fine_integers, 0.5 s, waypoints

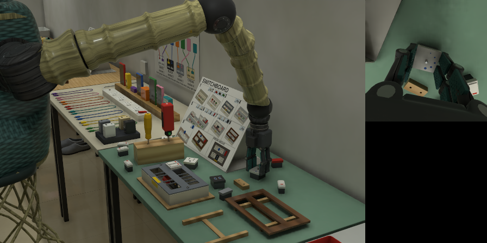R 824 -359 42, 0 0 -100, 11 -99 0, 44. Base. Camera -431 -1473 789, 60 73 -32, 77 -64 -2
82437,-35855,4208,31335,1778,17,4419,0,0,0

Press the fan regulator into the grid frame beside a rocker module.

82221,-35721,6313,31324,2190,7,3399,2,1,3
